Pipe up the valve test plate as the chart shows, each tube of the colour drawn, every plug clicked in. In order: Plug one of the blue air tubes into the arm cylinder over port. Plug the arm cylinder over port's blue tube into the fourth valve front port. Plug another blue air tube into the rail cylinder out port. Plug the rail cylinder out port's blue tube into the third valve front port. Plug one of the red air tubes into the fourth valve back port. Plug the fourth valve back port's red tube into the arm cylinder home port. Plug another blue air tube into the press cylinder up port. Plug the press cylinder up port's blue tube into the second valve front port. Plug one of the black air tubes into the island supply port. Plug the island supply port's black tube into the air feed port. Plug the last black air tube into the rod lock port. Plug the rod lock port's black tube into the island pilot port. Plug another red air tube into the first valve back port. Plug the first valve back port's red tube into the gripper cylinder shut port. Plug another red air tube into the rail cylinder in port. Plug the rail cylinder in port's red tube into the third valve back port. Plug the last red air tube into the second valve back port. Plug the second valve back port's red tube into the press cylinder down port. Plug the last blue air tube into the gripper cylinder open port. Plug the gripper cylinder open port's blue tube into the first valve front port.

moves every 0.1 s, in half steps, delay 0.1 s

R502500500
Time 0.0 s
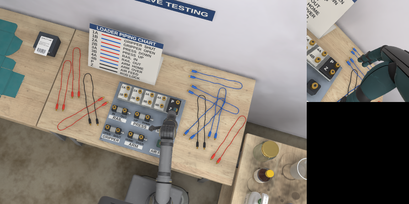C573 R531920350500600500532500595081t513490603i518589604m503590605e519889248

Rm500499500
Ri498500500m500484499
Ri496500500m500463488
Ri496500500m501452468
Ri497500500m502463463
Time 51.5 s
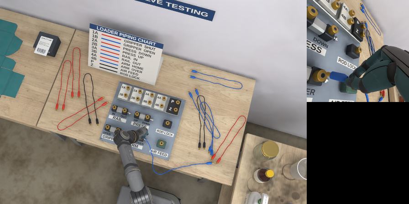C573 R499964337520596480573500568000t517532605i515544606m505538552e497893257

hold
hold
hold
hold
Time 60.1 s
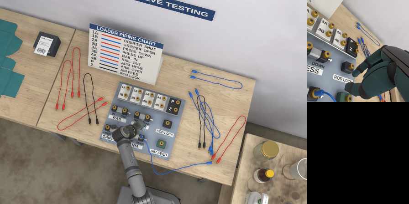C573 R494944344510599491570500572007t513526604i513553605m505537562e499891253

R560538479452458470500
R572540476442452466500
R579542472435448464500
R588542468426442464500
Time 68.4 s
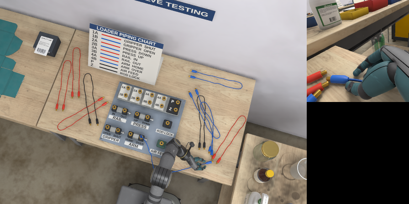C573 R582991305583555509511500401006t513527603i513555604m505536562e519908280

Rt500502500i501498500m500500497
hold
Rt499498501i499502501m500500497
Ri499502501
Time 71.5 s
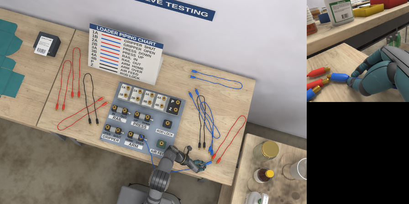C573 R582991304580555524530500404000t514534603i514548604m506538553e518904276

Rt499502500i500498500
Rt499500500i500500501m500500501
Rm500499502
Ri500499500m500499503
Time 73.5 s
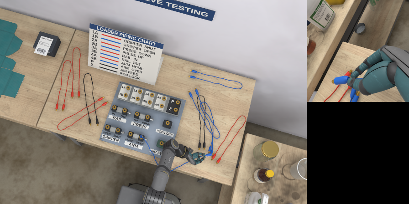C573 R576962313588534532505562422000t514534603i514549605m506537557e511892256

R443500593570542527500i500498499
R440498597567542528500t500502500
R439496599566544532500
R439496599563544536500
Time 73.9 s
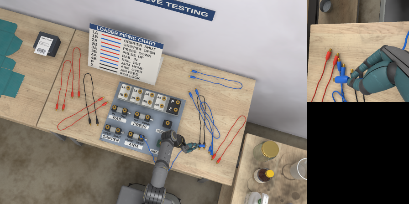C573 R567962327590536525479586453000t513534604i513549605m506537557e511894260

R441496599561546539500
R441496599558546541500t500502499i501496499
R441496599556548542500t500503499m500500499
R441496599553550546500
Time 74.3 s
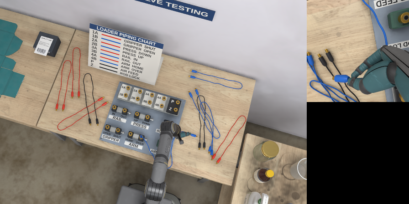C573 R557961343587547516454588493000t513535604i513549605m506537557e512897266

R442494597548550549500
R444494598546550550500m500500499
R446494598543550551500
R446496598542550555500
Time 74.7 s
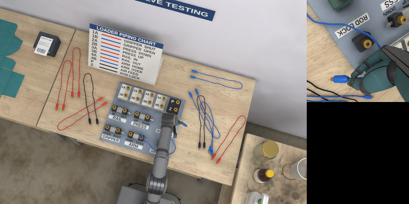C573 R547961358576565508436571531000t514535604i514549605m506537556e514901273

R447496594540550557500
R451496591535550560500
R455494584531550561500
R461496577526550562500
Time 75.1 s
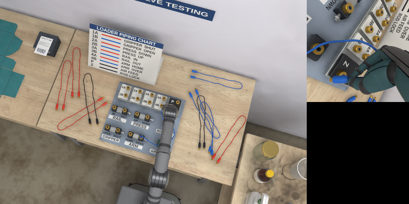C573 R539961372558581506432544559000t514535604i514549605m506537556e517907280

R468496566522548561500
R472500557518542556500
R479508544512532544500
R487518530507522532500t499502499i500497499
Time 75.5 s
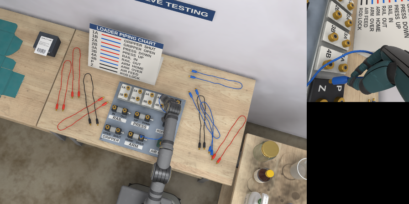C573 R530961385526596506445509583000t514535604i514549605m506537556e520914285

R494518517502512519500
Rm500500501
R500504502t500502500
hold
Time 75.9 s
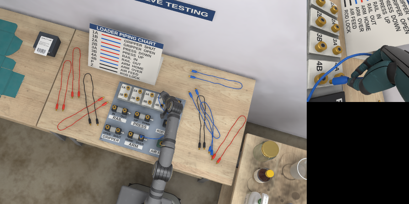C573 R528964389512599507453500588000t513535603i513548605m506537556e521918288

hold
hold
hold
hold
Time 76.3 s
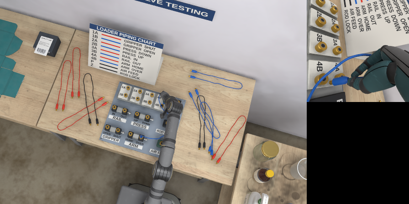C573 R528964389512599507453500588000t513535604i513549605m506537557e521918288

R500498498
hold
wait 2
R498500500496500509500
R496500499490500518500
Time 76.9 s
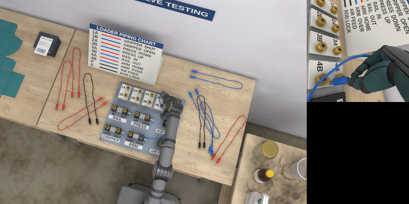C573 R528964389512599507453500588000t513535604i513549605m506537557e521918288

R498502500486500525500
R502502500486500525500
R504502501489500520500
hold
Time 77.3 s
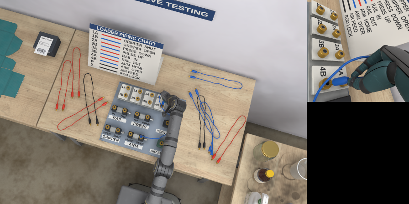C573 R527964389499600500453500588000t513535604i513549605m506537557e523925291

hold
R500500498
hold
hold
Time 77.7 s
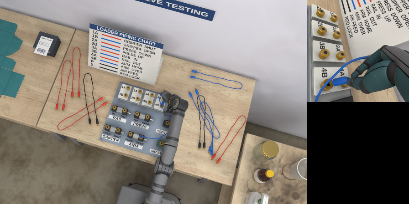C573 R527964389496600498453500588000t513535604i513549605m506537557e524931294

hold
hold
R500500498
R499502498
R499504498
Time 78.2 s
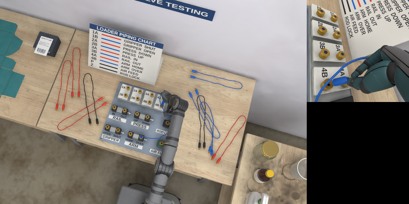C573 R527964389496600498453500588000t513535604i513549605m506537557e524930294

R500506500
R500508500
R500510500
R500508498
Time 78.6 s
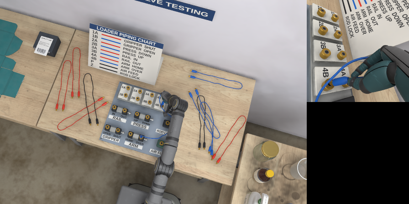C573 R527965389496600498453500588000t513535604i513549605m506537557e524929293

R500508498
R500504498
hold
hold
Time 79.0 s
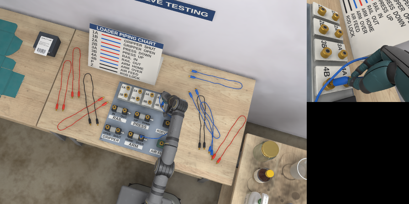C573 R527967389496600498453500588000t513535604i513549605m506537557e524928293

hold
R497502495503500497500
R494502490504500493500t500502499i501496499
R489502485507500487500t500503499i501495499
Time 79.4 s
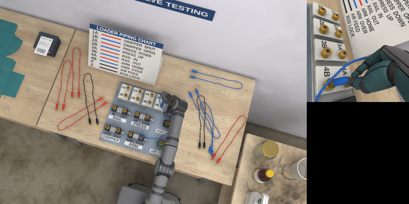C573 R527967389496600498453500588000t513535604i513549605m506537557e524927292

R488506483508500485500m500500499
R488508483508500485500
R489508485507500487500
R494508490504500491500
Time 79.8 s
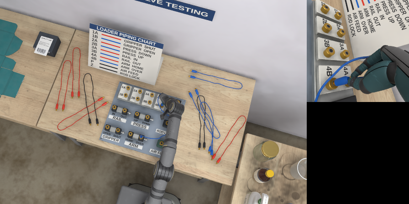C573 R525967387503600503453499588000t513535604i514549605m506537556e523918287

hold
R500506498
hold
hold
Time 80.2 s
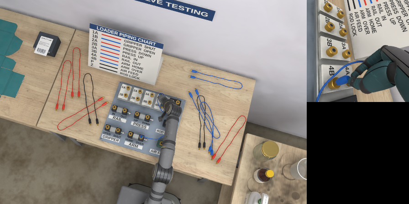C573 R524967385507600505453499588000t513536604i514549606m506537556e521914285

hold
hold
R503506503
R506508508
R506512508
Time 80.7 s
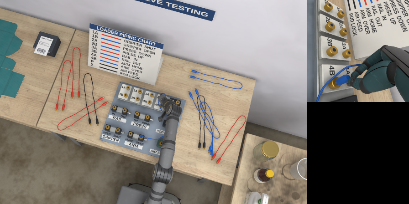C573 R524967385507600505453499588000t513536604i514549606m506537556e521914285

R505514505
hold
hold
hold
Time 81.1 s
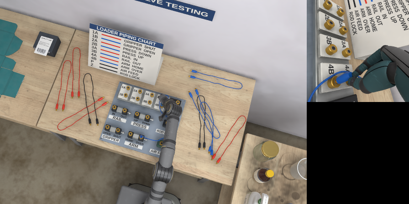C573 R525969386507600505453499588000t513536603i514549606m506537556e522916286

hold
R504510499
R505514497i501494498
R507518498
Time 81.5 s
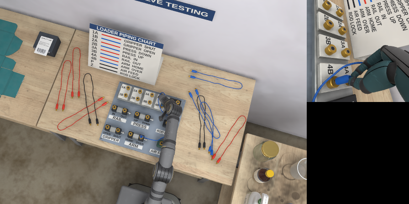C573 R525968386507600505453499588000t513536603i513549606m506537556e522915286

R505518497
R502518499
hold
hold
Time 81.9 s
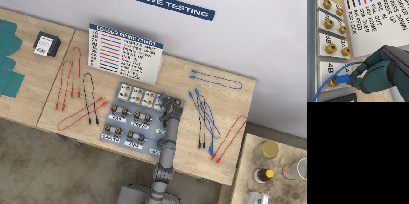C573 R526968386507600506453498588000t512537603i513550606m506537556e522915286

hold
R499518496
R495522495
R493526494
R495530495
R497534497
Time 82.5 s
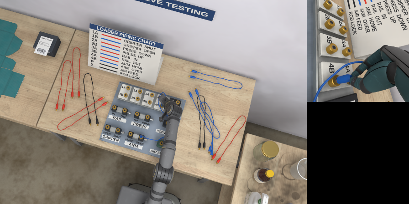C573 R526969386507600506453498588000t512538603i513550606m506537556e522914285

R499536498
R500536500
hold
hold
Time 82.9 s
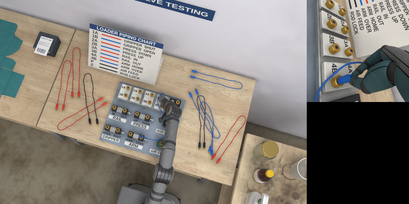C573 R525970385507600506453498588000t511539602i513551606m506537556e522914285

hold
R502520500t502499501i501493498
R502514500t502494502i500497499m499500502
R502508500t502489502i500500499
R500498500t502487503i500502500m500498504
R491482494498500500500t502486503m500499504
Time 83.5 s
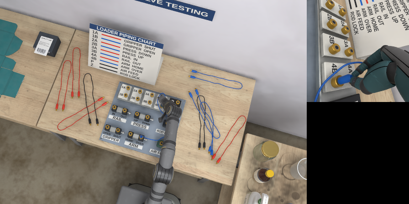C573 R525970385507600506453498588000t511538602i513551605m505537557e522914285

R479454487502500500500m500500504
R472424479504502501500t500498500m500500502
R481408477503506503500m500501501
R522414468497520512500
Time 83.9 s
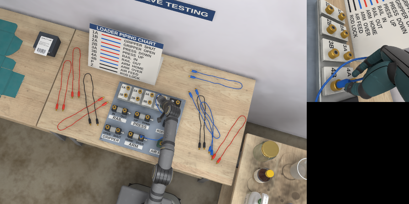C573 R523967384507600505453499588007t513525605i513553606m505536561e521911283

R569438461491536522500
R612466453488550532500
R629486449489556536500
R632496447492554535500
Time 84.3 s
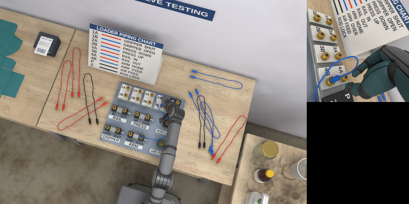C573 R529954378499600502468497595007t513526604i513553606m505537562e522906277

R623500449495546530500
R602500459496536524500
R578500467498526518500
R548500481499516512500
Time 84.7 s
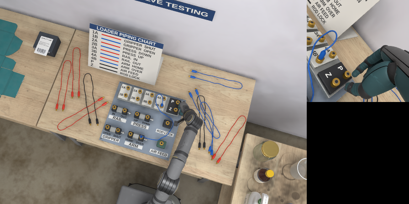C573 R548953370481598501495498600007t513526604i513553606m505537562e528905273

R525500490
R509500496500504502500
R502500499
hold
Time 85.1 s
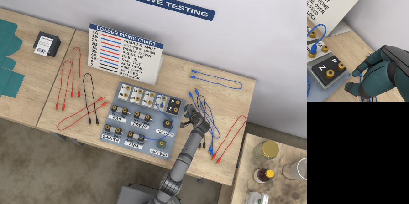C573 R554953368476597503502498600007t513526604i513553606m505537562e530905272

hold
B501502500
B505509500
B510520500
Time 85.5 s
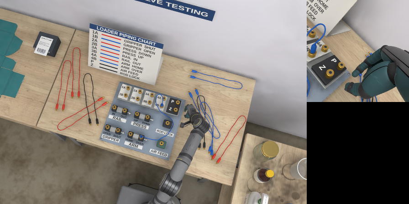C573 R554953368476597502503498600007t513526604i513553606m505537562e530905272

B516532500
B521542500
B525550499
B528556499
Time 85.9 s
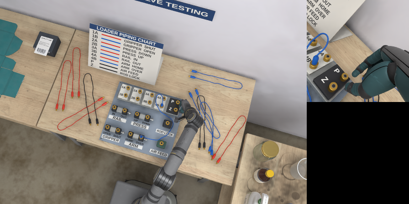C573 R545953376476597503503498600007t513526604i513553606m505537562e521905280

B530561499
B532564500
B532565500
B531563500
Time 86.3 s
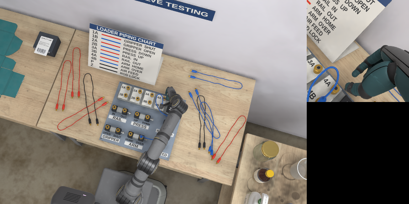C573 R529953392476597503503498600007t513526604i513553606m505537562e502905298

B529559499
B527553499
B523546499
B519537500
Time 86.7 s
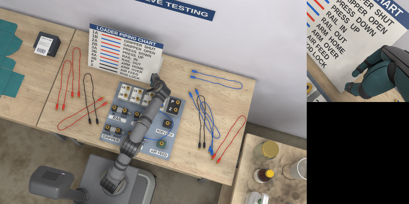C573 R507953413476597502503498600007t513526604i513553606m505537562e482905317

B513526500
B508515500
hold
hold
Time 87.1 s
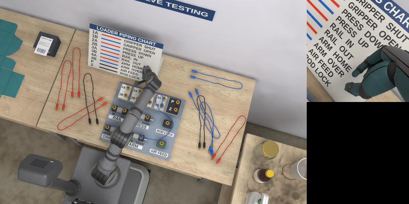C573 R498953422476597502503498600007t513526604i513553606m505537562e473905326

hold
hold
hold
R523500491501510506500
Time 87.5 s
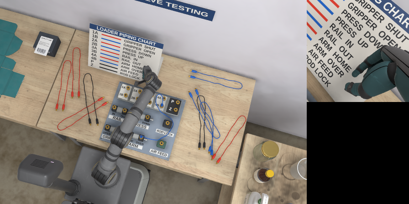C573 R498953422476597503503498600007t513526604i513553606m505537562e473905326

R548500481501522515500
R582500466503536523500
R605500455505544530500
R626502446507550532500
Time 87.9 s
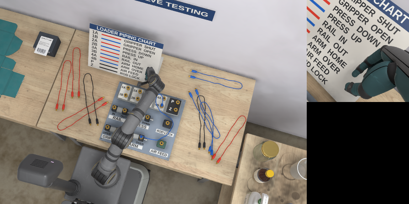C573 R503953419471596505512498599007t513526604i513553606m505537562e475905324

R640502441511552533500
R648502439512552534500
R651502435515552532500
R649502435515550530500
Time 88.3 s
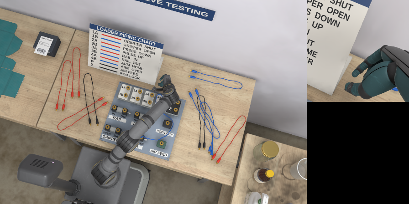C573 R521953412459589517536498593007t513526604i513553606m505537562e482907320

R647502434518550529500
R647502434520550527500
R645506434523552526500
R641516437527556525500
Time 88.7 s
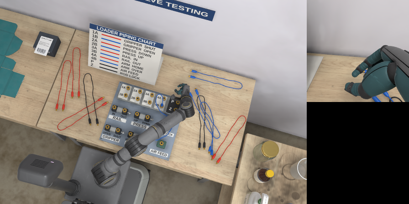C573 R545953403452579538561499579007t513526604i513553606m505537562e491912316

R627534442529558523500
R600570452530556522500
R570606465527548517500
R538626480520534511500
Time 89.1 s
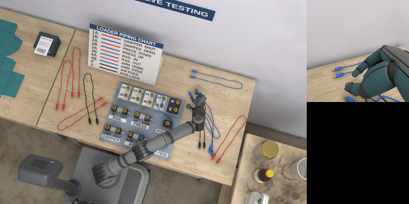C573 R567956393457565563582500557007t513526604i513553606m505537562e498918311

R516628492
R505610497
R500584500500504500500
R500552500
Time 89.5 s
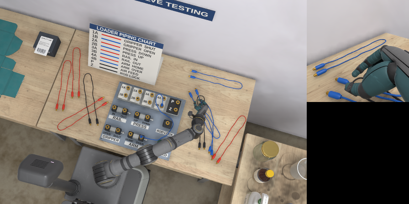C573 R574977390466555576591500541007t513526604i513553606m505537562e503924307

hold
R500508502500500500500
hold
hold
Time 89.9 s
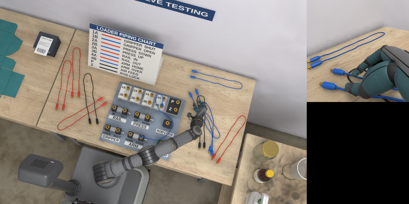C573 R574983390467555577592500540007t513526604i513553606m505537562e505927307

hold
hold
hold
R498500501
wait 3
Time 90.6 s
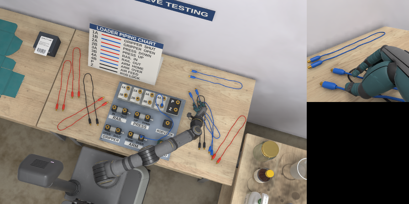C573 R574984391466555577592500540007t513526604i513553606m505537562e505927307

R496504509
R491510519
R486518532
R485524538
R485530538
